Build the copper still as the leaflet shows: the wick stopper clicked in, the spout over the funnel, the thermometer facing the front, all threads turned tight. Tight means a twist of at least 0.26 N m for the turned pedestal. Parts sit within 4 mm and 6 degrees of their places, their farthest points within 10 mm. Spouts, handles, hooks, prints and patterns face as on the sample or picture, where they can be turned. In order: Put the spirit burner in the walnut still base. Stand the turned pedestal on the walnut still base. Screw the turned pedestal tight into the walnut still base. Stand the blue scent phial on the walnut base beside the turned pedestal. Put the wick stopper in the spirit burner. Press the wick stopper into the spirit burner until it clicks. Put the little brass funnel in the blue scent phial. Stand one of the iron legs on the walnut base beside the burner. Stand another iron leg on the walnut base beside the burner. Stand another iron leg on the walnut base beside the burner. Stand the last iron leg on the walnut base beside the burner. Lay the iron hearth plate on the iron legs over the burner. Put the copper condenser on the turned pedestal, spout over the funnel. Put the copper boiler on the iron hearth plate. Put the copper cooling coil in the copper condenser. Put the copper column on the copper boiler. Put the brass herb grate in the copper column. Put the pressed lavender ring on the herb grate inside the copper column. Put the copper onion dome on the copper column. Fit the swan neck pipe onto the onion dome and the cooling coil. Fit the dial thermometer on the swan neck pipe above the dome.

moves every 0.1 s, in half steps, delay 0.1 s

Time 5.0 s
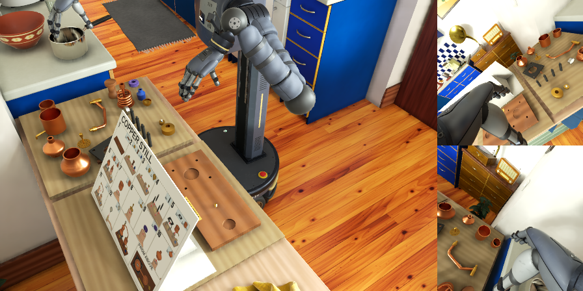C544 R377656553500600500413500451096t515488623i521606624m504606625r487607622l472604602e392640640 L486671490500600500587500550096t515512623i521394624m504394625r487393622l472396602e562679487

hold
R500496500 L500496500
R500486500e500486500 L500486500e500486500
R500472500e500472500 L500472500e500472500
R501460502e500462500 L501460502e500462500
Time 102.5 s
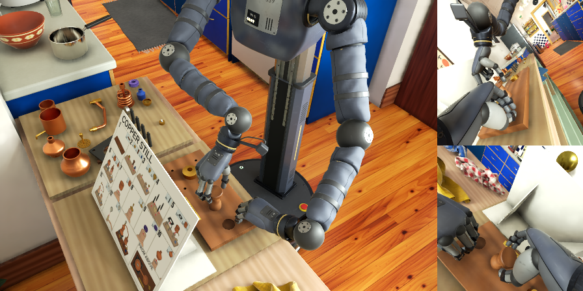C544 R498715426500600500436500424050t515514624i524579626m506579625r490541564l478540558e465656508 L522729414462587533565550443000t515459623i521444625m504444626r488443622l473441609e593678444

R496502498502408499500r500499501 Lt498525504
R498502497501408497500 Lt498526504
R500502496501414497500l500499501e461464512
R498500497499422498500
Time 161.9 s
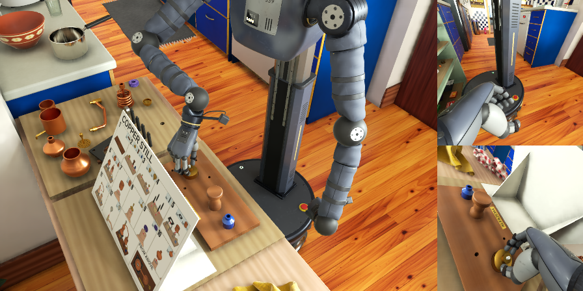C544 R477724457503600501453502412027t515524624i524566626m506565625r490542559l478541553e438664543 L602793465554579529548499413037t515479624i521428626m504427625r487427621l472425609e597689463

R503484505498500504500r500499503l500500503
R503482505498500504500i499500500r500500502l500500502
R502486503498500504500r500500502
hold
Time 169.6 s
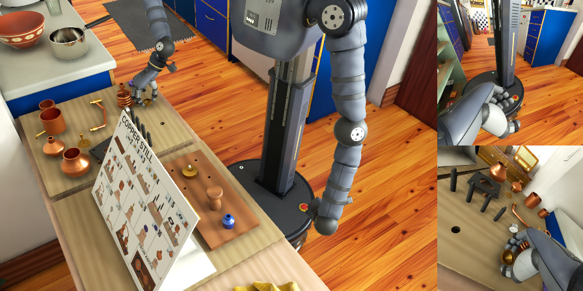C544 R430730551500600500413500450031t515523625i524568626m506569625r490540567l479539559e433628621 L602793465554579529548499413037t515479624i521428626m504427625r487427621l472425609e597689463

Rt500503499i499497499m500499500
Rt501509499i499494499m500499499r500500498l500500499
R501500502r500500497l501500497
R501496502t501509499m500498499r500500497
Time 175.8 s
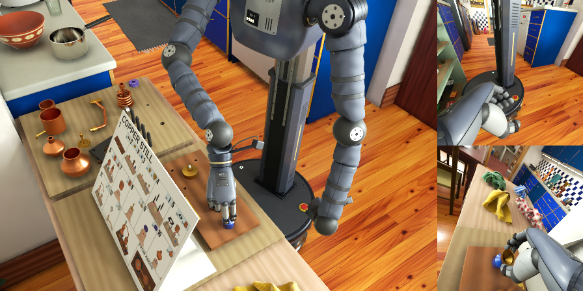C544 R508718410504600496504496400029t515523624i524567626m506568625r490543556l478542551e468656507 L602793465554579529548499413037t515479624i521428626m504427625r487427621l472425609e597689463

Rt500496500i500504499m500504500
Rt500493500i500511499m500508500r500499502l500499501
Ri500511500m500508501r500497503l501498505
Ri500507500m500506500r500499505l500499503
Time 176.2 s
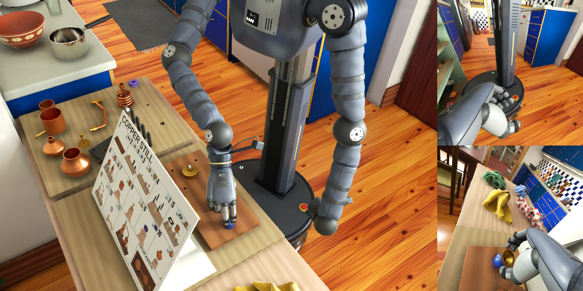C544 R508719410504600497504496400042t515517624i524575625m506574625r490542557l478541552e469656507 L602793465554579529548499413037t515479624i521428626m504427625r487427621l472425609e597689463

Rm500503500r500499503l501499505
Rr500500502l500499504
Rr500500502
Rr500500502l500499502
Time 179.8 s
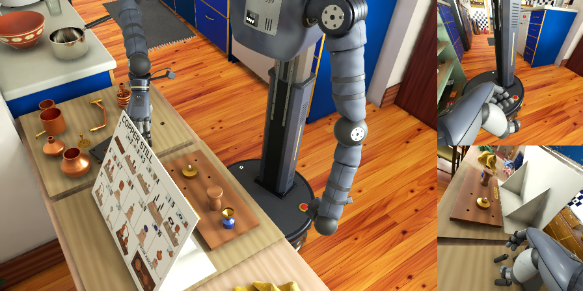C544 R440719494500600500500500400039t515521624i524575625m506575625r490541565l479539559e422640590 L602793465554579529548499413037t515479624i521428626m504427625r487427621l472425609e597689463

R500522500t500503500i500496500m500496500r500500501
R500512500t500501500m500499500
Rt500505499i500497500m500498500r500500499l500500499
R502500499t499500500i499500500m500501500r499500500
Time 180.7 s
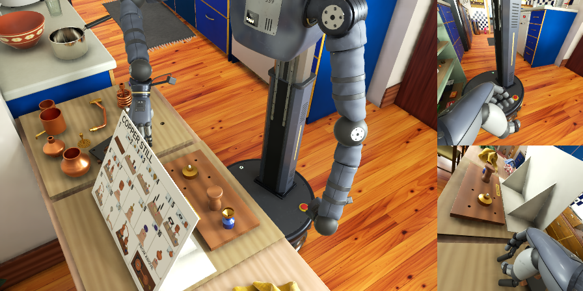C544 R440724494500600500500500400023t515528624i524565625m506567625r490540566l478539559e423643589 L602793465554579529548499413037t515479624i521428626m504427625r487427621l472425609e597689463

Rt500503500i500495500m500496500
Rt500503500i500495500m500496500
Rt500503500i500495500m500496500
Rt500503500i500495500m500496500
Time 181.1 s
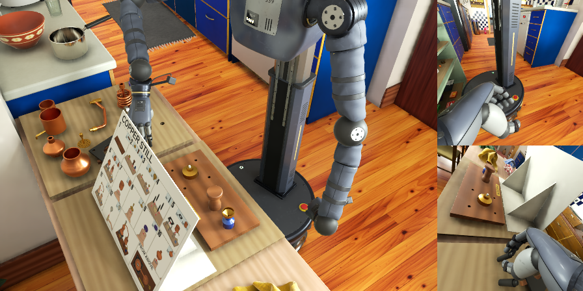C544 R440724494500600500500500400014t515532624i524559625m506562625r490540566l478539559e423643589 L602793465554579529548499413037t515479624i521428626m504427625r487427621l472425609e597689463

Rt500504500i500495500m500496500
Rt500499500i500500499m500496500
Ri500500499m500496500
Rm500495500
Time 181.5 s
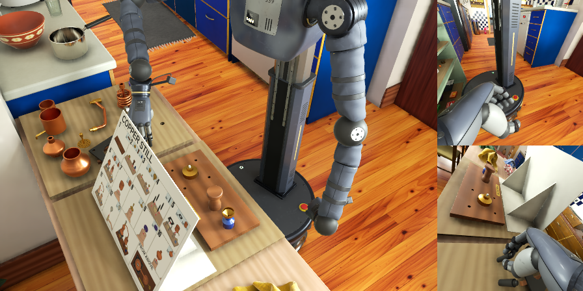C544 R440723494500600500500500400008t515533625i524556626m506557625r490540566l478539559e423643589 L602793465554579529548499413037t515479624i521428626m504427625r487427621l472425609e597689463

Rm500495500
Rt500504500i499499500m500500499r500500499
Rt501510498i499497499m500498498r500500498l501500499
Rr500500497l501500497
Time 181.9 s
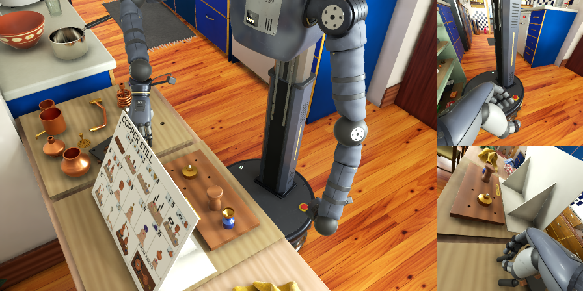C544 R440723494500600500500500400007t515532624i524556625m506553625r490540566l478539559e423643589 L602793465554579529548499413037t515479624i521428626m504427625r487427621l472425609e597689463

R500496500t501509497i499495498m500496498r500500497
R500478500t500510497i499494498m499495498r500500497l501500497
R504458500500498500500t500510496i499493497m499495497r500500497
R527452498500490500500t501512496i498492497m499494497r500500497l500500498e491472501
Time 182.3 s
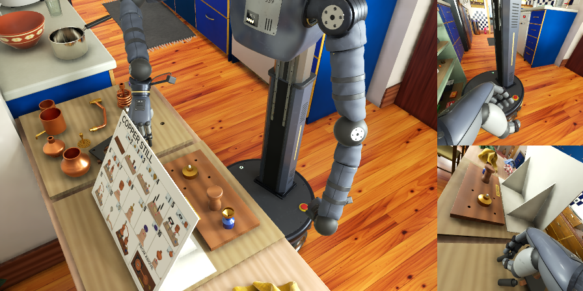C544 R440722494500600500500500400004t515535624i524556625m506553625r490540563l479539556e423642590 L602793465555579529548499413037t515479624i521428626m504427625r487427621l472425609e597689463

R552454497500480500500t501513496r500500497l500500498e491478493
R577460489500472500500t502515495i498492497m500494497l500500498e494494478
R593468477500466500500t502516494i498490497m500493497r500501497l500501498e493504457
R591478457502466499500t502516494
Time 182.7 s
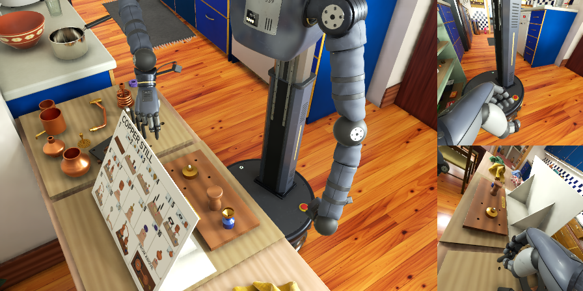C544 R450712492500600500513500401003t515536624i523556625m506552624r490540559l479539553e421638588 L602793465554579529548499413037t515479624i521428626m504427625r487427621l472425609e597689463

R577486438502466499500l500501499
R548498420500468500500i498490496r500501499l500501499
R519508411500472500500
R494516417500476500500
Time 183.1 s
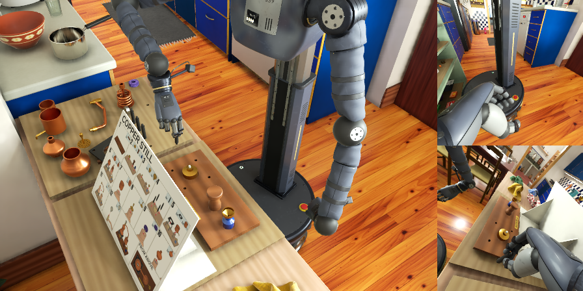C544 R466709482500600500535500406003t515536624i523556626m506552624r490541557l479540552e420641570 L602793465554579529548499413037t515479624i521428626m504427625r487427621l472425609e597689463

R479522431500480500500r499501499l500501499
R475524447497486499500
R477522462497490499500
R487514482
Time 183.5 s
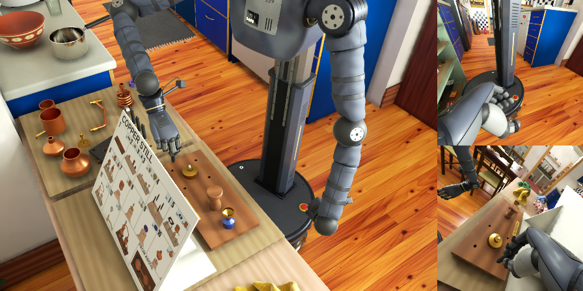C544 R463714464500600500551501414003t515536624i523556625m506552624r490542556l478542551e422642555 L602793465554579529548499413037t515479624i521428626m504427625r487427621l472425609e597689463

R497504495
hold
hold
hold
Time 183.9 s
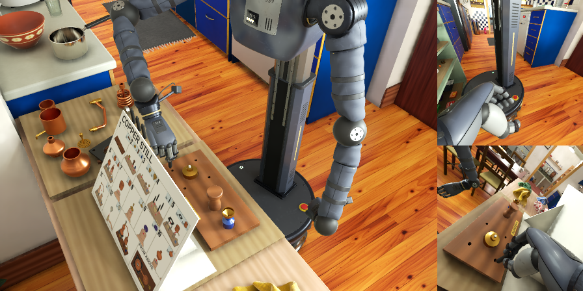C544 R462715462500600500553500415003t515536624i523556625m506552624r490542556l478542551e423643552 L602793465555579529548499413037t515479624i521428626m504427625r487427621l472425609e597689463

hold
R501502502499500498500
R501506502498500492500
R499510503496500489500e501506509
R498508501e500504504
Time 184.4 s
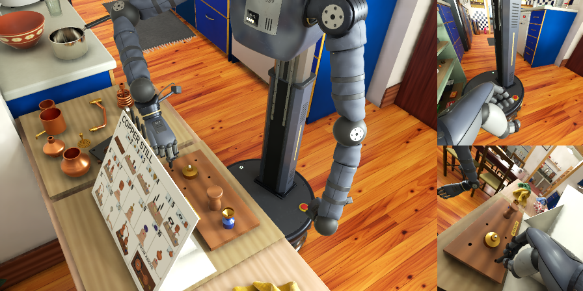C544 R462716462502600499553498415003t515536624i523556625m506552624r490542556l478542551e423644553 L602793465554579529548499413037t515479624i521428626m504427625r487427621l472425609e597689463

R500506500
R502506499i498489495m500494497r500501500
R502508499
R500508500
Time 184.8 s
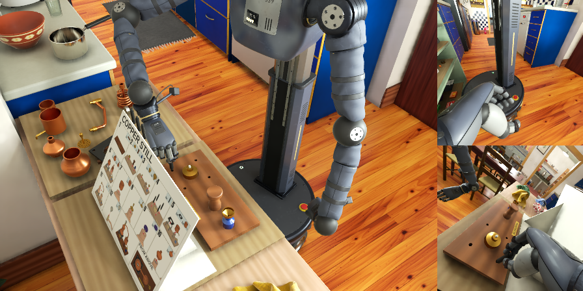C544 R462718462505600498553495415003t515536624i524555625m506552624r490542556l478542551e423645554 L602793465554579529548499413037t515479624i521428626m504427625r487427621l472425609e597689463

R498508501
R501510502
R501514502
R500516504
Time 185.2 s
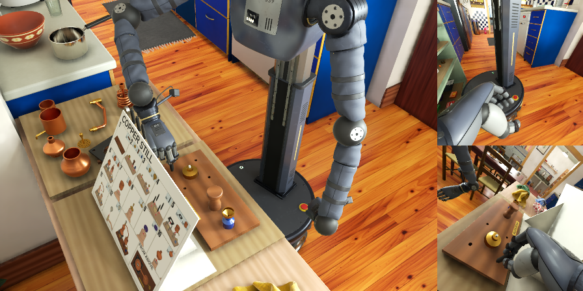C544 R462719462505600497553495415003t515536624i524555625m507552624r490543556l478542551e424645554 L602793465554579529548499413037t515479624i521428626m504427625r487427621l472425609e597689463

R499518505
R499516505
R499516505
R499516505
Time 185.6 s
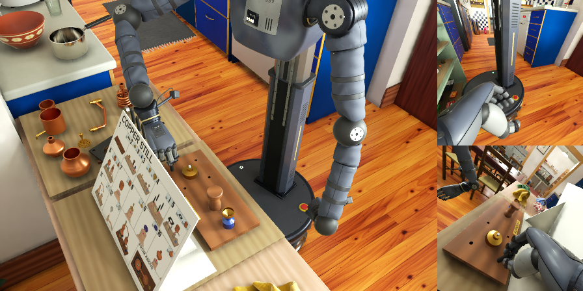C544 R462721462505600497553495415003t515536624i524555625m507552624r490543556l478542551e424646554 L602793465554579529548499413037t515479624i521428626m504427625r487427621l472425609e597689463

R499516505m499495498
hold
hold
R499500498500500500500
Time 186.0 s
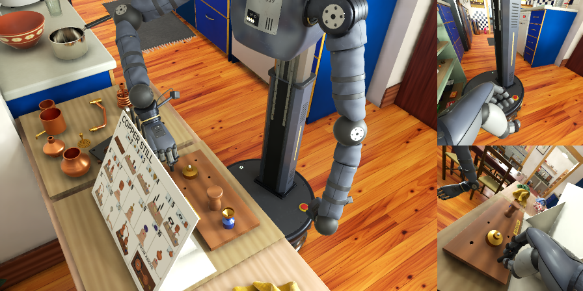C544 R462721462505600497553494415002t515536623i524555625m506552624r490543556l478542551e424647554 L602793465554579529548499413037t515479624i521428626m504427625r487427621l472425609e597689463

hold
hold
hold
hold
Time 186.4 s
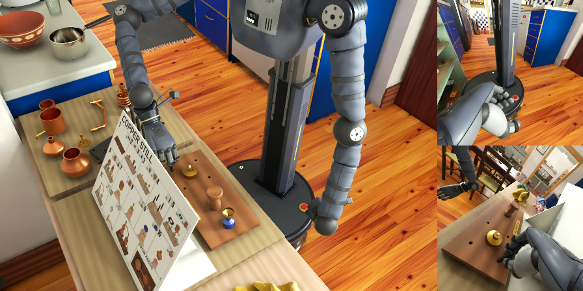C544 R462721462505600496553494415002t515536623i524555625m506552624r490543556l478542551e424647554 L602793465554579529548499413037t515479624i521428626m504427625r487427621l472425609e597689463

R500500500
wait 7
Rt503512496i498492497m500496498
R500508504t501504499i499497499m500499499
R498516508503500501500t500499500i500501500m500501500
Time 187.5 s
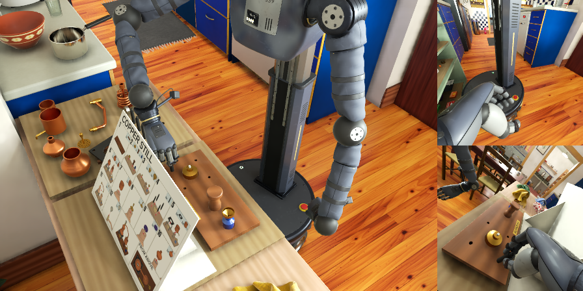C544 R462721462505600496553494415003t515536624i524555625m506552625r490543556l478542551e424647554 L602793465554579529548499413037t515479624i521428626m504427625r487427621l472425609e597689463

R498516508t500498500i500502500m500502500
Rt500497500i500503500m500503500
Rt500496500i500503500m500505501
Rt500489501i500512500m500517501r500500503l500498504
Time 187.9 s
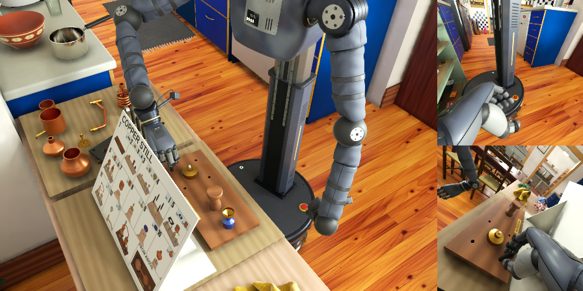C544 R462722462505600497553495415009t515533624i524559625m506555624r490543556l478542551e425647554 L602793465554579529548499413037t515479624i521428626m504427625r487427621l472425609e597689463

Rt500492501i500513500m500519501r500499504l500499503
Ri499509500m500511500r500497505l501498505
Rt500498500i499502500m500502500r500498505l501499502
Rm500498500r500500504l500500502
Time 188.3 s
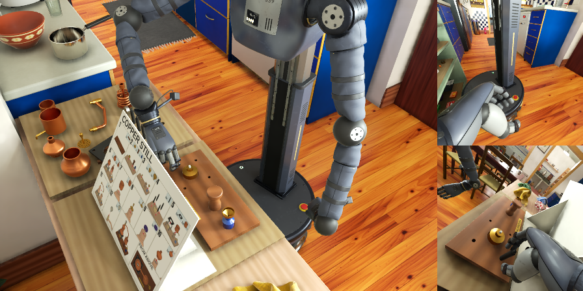C544 R462723463505600498553495415032t515525624i524571625m506572625r490540561l478540555e425647554 L602793465554579529548499413037t515479624i521428626m504427625r487427621l472425609e597689463

Rm500498500r500501503l500500502
R500496500i500499500r500500502
R500478500r500500502
R500458500l500500502
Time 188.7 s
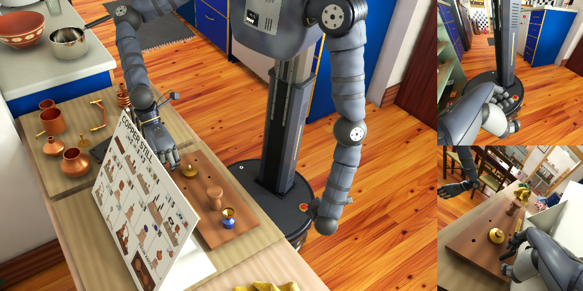C544 R462722463505600498553495415031t515524624i523570625m506570625r490541565l478540557e425647554 L602793465555579529548499413037t515479624i521428626m504427625r487427621l472425609e597689463

R501442502500502500500r500500501
R498434508500504500500l501500501
R494442532500512500500l501500501
R489458556501520502500
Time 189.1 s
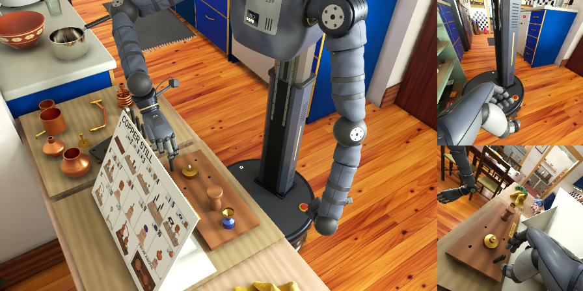C544 R461710464505600497551495414031t515524624i523570625m506570625r490541566l479540559e422642557 L602793465554579529548499413037t515479624i521428626m504427625r487427621l472425609e597689463

R479474578502526503500
R467486590502530503500
R459496590501532502500e498478602
R452504587503534501500
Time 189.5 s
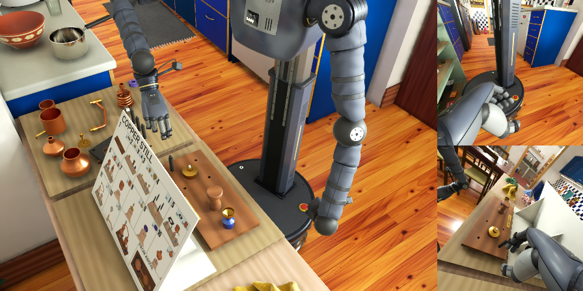C544 R456705481502600497532497405031t515524624i523570625m506570625r490541566l479540560e419637574 L602793465554579529548499413037t515479624i521428626m504427625r487427621l472425609e597689463

R444514578504532502500
R441520568504528502500
R441524554503524501500
R446526542503520501500
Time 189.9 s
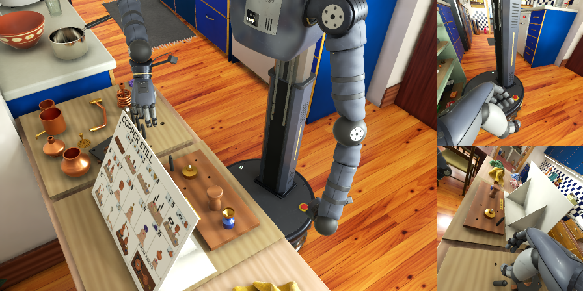C544 R443708498500600499510499400031t515524624i523570625m506570625r490541566l479540560e421633594 L602793465554579529548499413037t515479624i521428626m504427625r487427621l472425609e597689463

R453524531501514502500
R462522523501510502500
R478512511
hold
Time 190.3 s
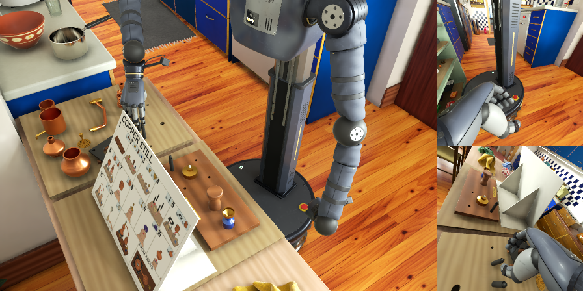C544 R434713504500600500500500400031t515524624i523570625m506570625r490541566l479540560e423632600 L602793465554579529548499413037t515479624i521428626m504427625r487427621l472425609e597689463

R500500500
hold
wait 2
R500516500t500502500
R500534500t501508498i500497499m500497499r500500499l500500499
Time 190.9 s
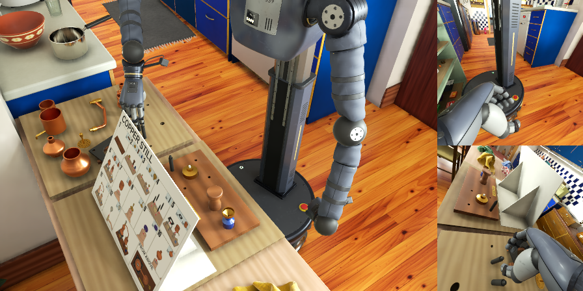C544 R434713504499600500500500400031t515524624i523570625m506570625r490541566l479540560e423632601 L602793465554579529548499413037t515479624i521428626m504427625r487427621l472425609e597689463

R500540500502502499500t500502500i500499500m500499500r500499500l500499500
R500536500t501508498i500496499m500496499r500500498l500500499
R500530500499500498500t500499500i500501500m500500501r500500501l500500501
R501522502t500506499i500498500m500497499r500500499l500500499
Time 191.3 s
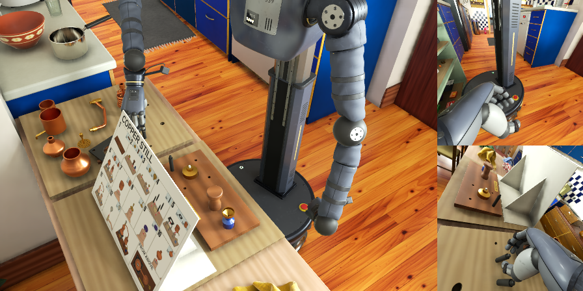C544 R434721504500600501499501400021t516531623i523567624m506567624r490540565l479539559e423636598 L602793465554579529548499413037t515479624i521428626m504427625r487427621l472425609e597689463

R501512502t499495502i500501501m500501501r500500501l500500501
R500504500
Rt500495501
hold
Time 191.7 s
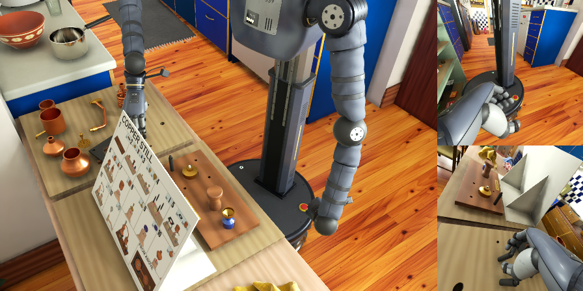C544 R434724504501600500499500400026t515527625i523568625m506567625r490540566l478539560e423637598 L602793465554579529548499413037t515479624i521428626m504427625r487427621l472425609e597689463

Rt500506500i500496500m500495500
Rt500506500i500495500
Rt500506500i500495500m500494500
Rt500505500i500495500m500494500
Rt500505500i500495500m500494500
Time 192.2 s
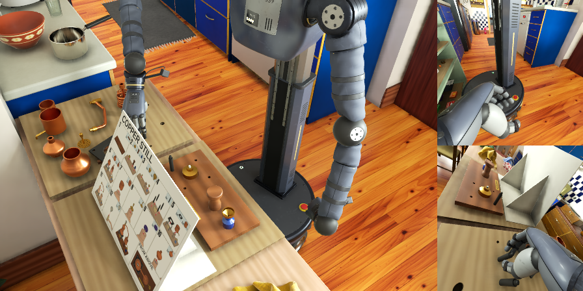C544 R434724504501600500499500400016t515532625i523563625m506562626r490540566l478539560e423637598 L602793465554579529548499413037t515479624i521428626m504427625r487427621l472425609e597689463

Rt500505500i500495500m500494500
Rt500505500i500495500m500494500
Rt500501499i500498499m500499499
Rt501508497i499497499m500497498r500500499l501500499
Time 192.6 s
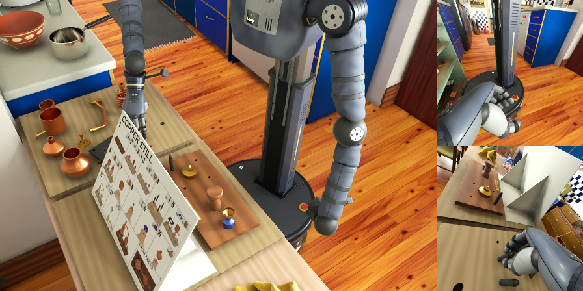C544 R434723504501600500499500400006t515536625i524558626m506556626r490540566l478539560e423637598 L602793465554579529548499413037t515479624i521428626m504427625r487427621l472425609e597689463

Rt501516494i499494497m500494496r500500497l501500497
R500496500t502520493i498491497m499491496
R500480500t502518493r500500497l501500497
R503460498r500500497l501500498
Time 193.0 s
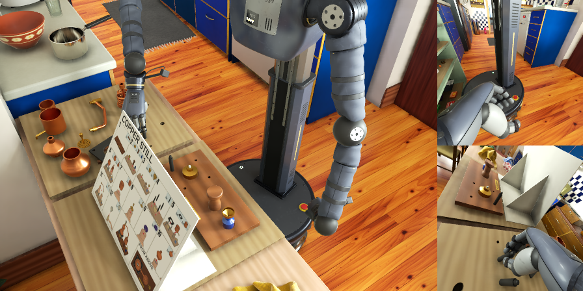C544 R434723504501600500499500400003t515538624i524558625m506556625r490540564l479539557e423637598 L602793465554579529548499413037t515479624i521428626m504427625r487427621l472425609e597689463

R517450490500498500500t501511496i499493497m500494497r500500497l500500498
R535448481501496502500t501511496i499492497r500500497l500500498
R557450466500494500500t501514495i499491497m500493497r500500497l500500498e490496476
R571454451500494500500t501516494i498491497m500493496l500501498
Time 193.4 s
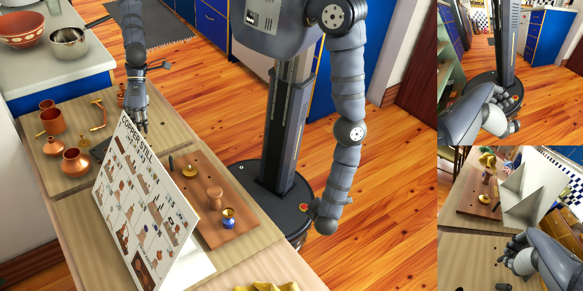C544 R437714502500600500500500400003t515538624i524558625m505555625r490540560l479539555e423634599 L602793465555579529548499413037t515479624i521428626m504427625r487427621l472425609e597689463

R573462440500492500500t501517494i498490497m500492496r500501498l500501498
R572468433500492500500
R568474427500490500500i498490496r500501498l500501499
R565478421500490500500
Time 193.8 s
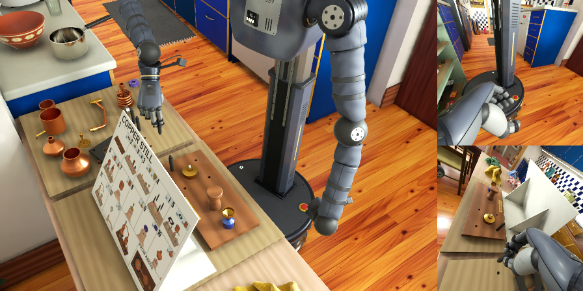C544 R453705490500600500506500400003t515539624i524557626m506555625r490541558l479540552e420638586 L602793465554579529548499413037t515479624i521428626m504427625r487427621l472425609e597689463

R560484417500488500500e501514397
R555490413500488500500r499502499l500501499
R549498410500488500500
R542504407499488498500
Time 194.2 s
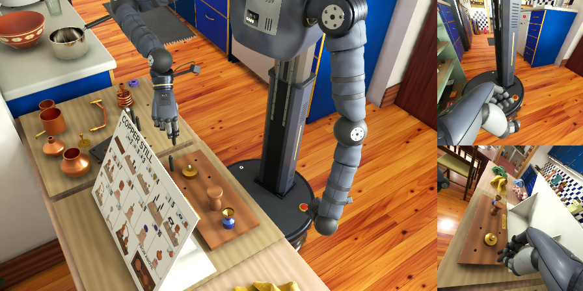C544 R466702472500600501515501401003t515538624i524557625m506555625r490542556l478541551e421642564 L602793465555579529549499413037t515479624i521428626m504427625r487427621l472425609e597689463

R534516409499488498500
R526528415498488501500
R514540431498490501500
R506546448498492501500
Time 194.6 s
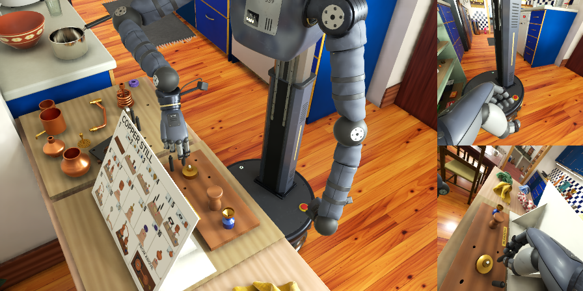C544 R474705452500600501524501403003t515538624i524557625m506555625r490543556l478542551e427645544 L602793465554579529548499413037t515479624i521428626m504427625r487427621l472425609e597689463

R499546468498494501500e520512472
R494538483497494499500
R494522494
R497508499500500500500t501514495i498492497m500494497
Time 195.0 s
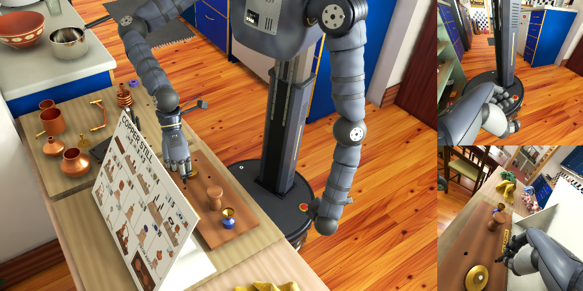C544 R474714443500600500529500404003t515538624i524557625m506555625r490543556l478542551e432648536 L602793465554579529549499413037t515479624i521428626m504427625r487427621l472425609e596689463

Rt501511496i498493497m500496498
hold
R501500502m500495498
R498504504495500496500
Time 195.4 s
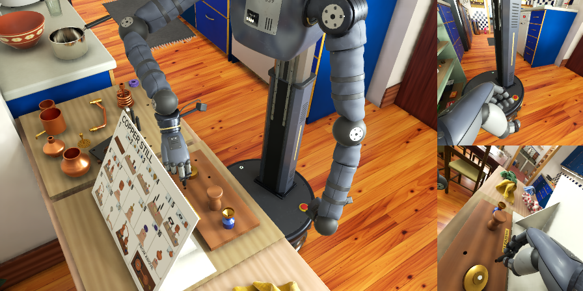C544 R474716443500600500529500404003t515538624i523558625m506555625r490543556l478542551e432649536 L602793465554579529548499413037t515479624i521428626m504427625r487427621l472425609e596689463

R498508504490500495500
R498508504
R499506503
R500506500
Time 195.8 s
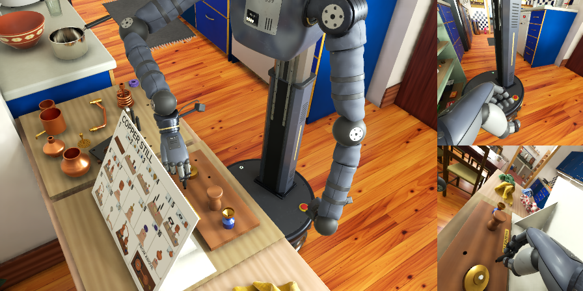C544 R474717444503600496529495404003t515538624i523558625m506555625r490543556l478542551e432651539 L602793465555579529548499413037t515479624i521428626m504427625r487427621l472425609e596689463

R502508499
R502508499
R500508500
R498510501
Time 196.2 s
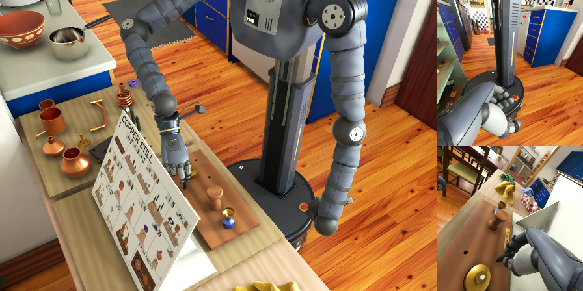C544 R474719444503600496529495404003t515538624i523558625m506555625r490543556l478542551e432651539 L602793465554579529548499413037t515479624i521428626m504427625r487427621l472425609e596689463

R499512503
R499514503t501514495i499492497m500494497
R499516503t501515495i499491497m500493497
R498518504t501517493i498490496
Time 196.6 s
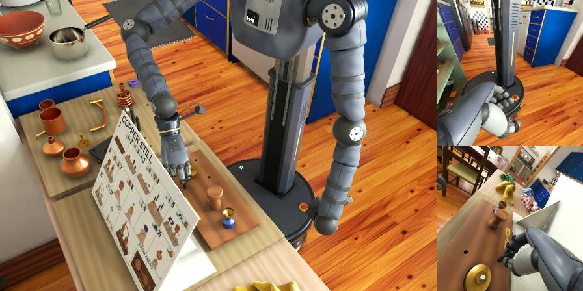C544 R474720444503600495529495404003t515538624i524557625m506555625r490543556l478542551e432652539 L602793465554579529548499413037t515479624i521428626m504427625r487427621l472425609e596689463

R499518505
R499516505m499492496
R499516505t501516494
R497516507
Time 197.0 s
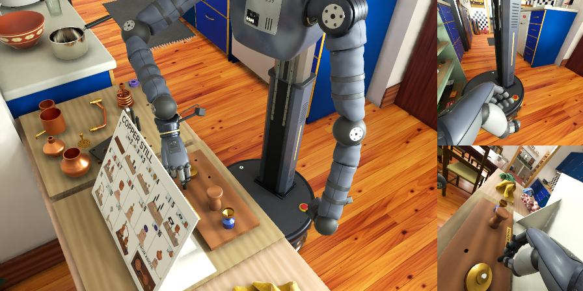C544 R474721444503600495529494404003t515539624i524557625m506555625r490543556l478542551e433653539 L602793465554579529548499413037t515479624i521428626m504427625r487427621l472425609e596689463

hold
hold
R499500498500500500500
hold
